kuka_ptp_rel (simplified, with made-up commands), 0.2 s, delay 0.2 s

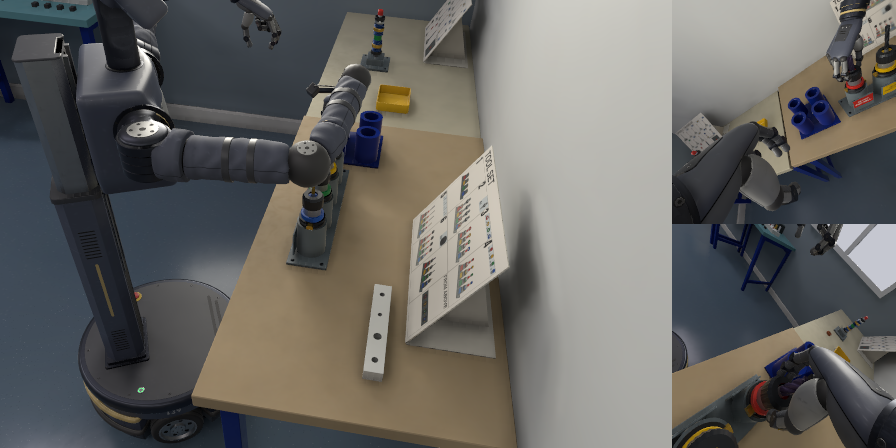R joints 90 26 -80 82 110 -70 -36, 548 -8 173, 0 -1 -100, 0 100 -1, 47, tips 14 13 125, 24 74 126, 7 75 125, -10 41 66, -21 39 59. L joints -32 102 67 124 99 -80 32, 420 300 303, 0 0 -100, -96 26 0, 46, tips 15 -16 124, 24 -77 125, 6 -78 125, -10 -40 66, -21 -39 59. Torso joints 610. Base. Camera 107 -1230 937, 28 71 -65, 95 -31 6

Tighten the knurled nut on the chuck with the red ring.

R: PTP_REL {A1 4.03, A2 0.71, A3 -4.63, A4 6.98, A5 -13.68, A6 1.50, A7 29.12}
R: GRIP(28.0)
R: SET_thumb({thumb_x 0.7, thumb_y 10.3, thumb_z -2.7})
R: SET_index({index_x -0.5, index_y -5.1, index_z -1.7})
R: SET_middle({middle_x -0.5, middle_y -5.2, middle_z -2.0})
R: SET_ring({ring_x 0.0, ring_y 0.0, ring_z -1.0})
R: SET_little({little_x 0.5, little_y 0.0, little_z -1.1})
L: PTP_REL {A1 0.04, A2 -0.11, A3 0.01, A4 0.25, A5 -0.07, A6 -0.02, A7 0.14}
L: GRIP(46.6)
SET_torso({t1 0.9})
